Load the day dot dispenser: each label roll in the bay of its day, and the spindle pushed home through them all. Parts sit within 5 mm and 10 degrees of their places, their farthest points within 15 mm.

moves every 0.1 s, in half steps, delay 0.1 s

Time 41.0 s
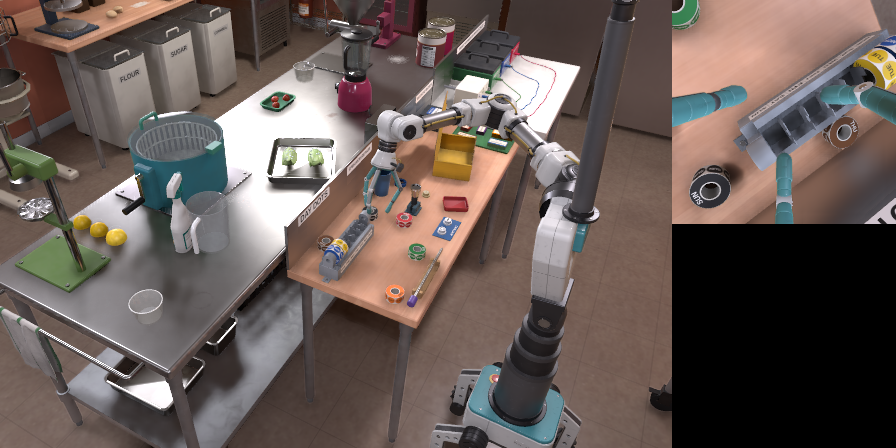C539 R535791632486595473401485500073t500457700i537521699m463522699e635720671

R584532571545500476500e521482505
R586540572545500476500e518488504
R586546572542500477500
R581554566542500477500
R571562558540498479500
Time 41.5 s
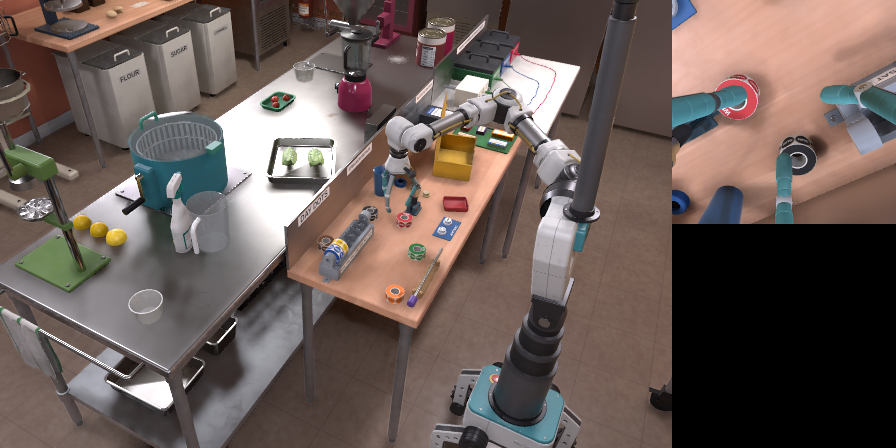C539 R554799649502600504400502498073t500457700i537521699m463522699e640716672

R552564541535500482500
R533558524528500484500
R518538510
hold
hold
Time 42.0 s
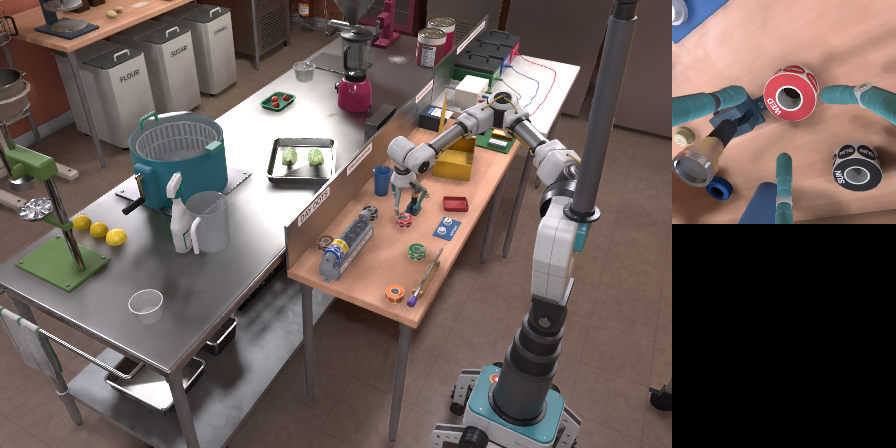C539 R564811658514596524401514499073t500457700i537521699m463522699e638719672

hold
hold
R499512496e496502499
R499526496
R499542496
R499548496
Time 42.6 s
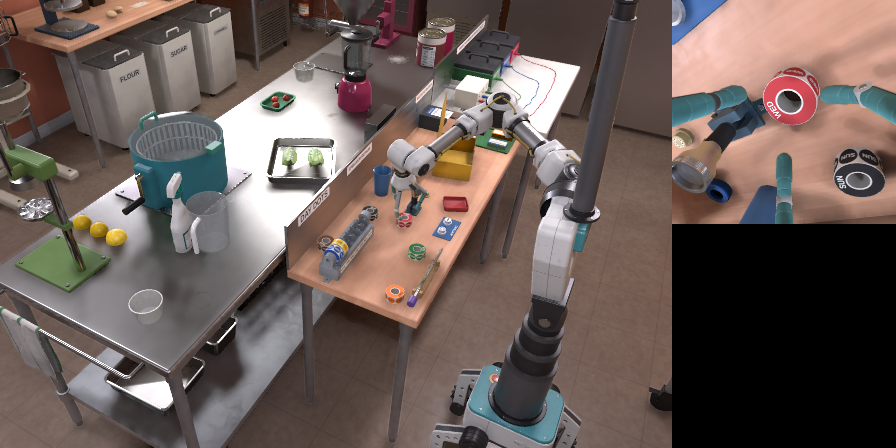C539 R564813658514596525401515499073t500457700i537521699m463522699e637719672

R500548498502498500500
R500544498
R500534498
R500524498
hold
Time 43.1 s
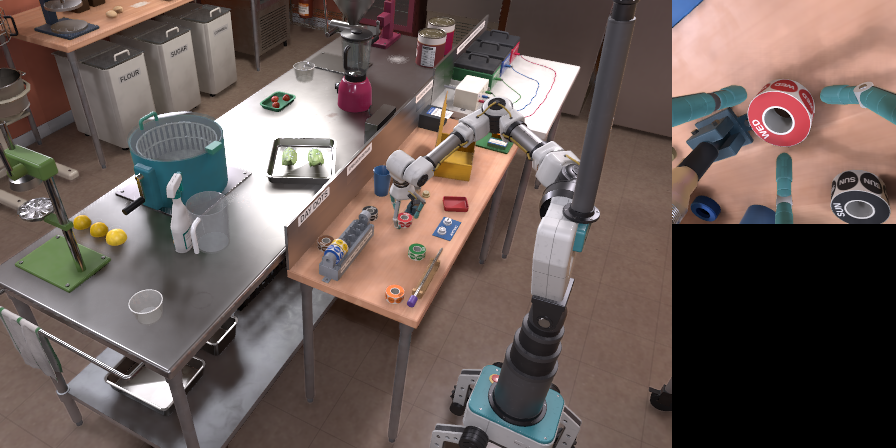C539 R563823658514596525401515499073t500457700i537521699m463522699e635724671

hold
hold
Rt500503499i498499500m502498500
Rt500505499i496498500m504497500
Rt500505500
Rt500504500i496498500m504498500
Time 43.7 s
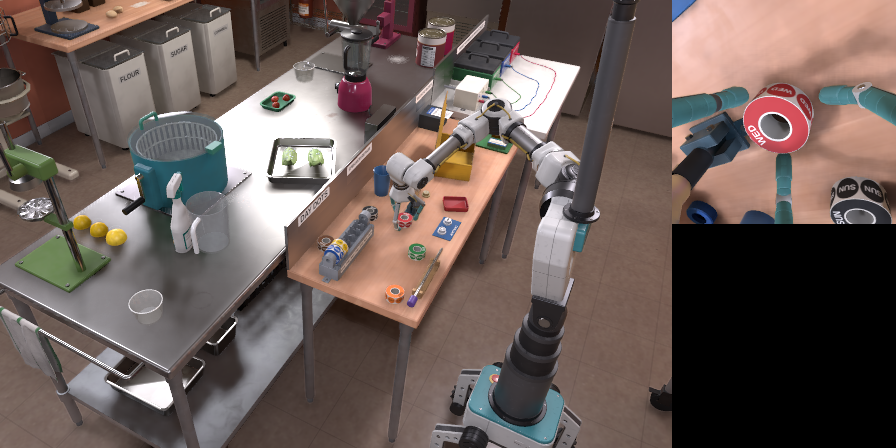C539 R563825658514596525401515498068t500460699i535520699m465520699e635725672

Rt500504500i496498500m504498500
Rt500499500i496498500m500501500
R501498496t500499500i496498500m499500500
Ri496498500
Ri496498500
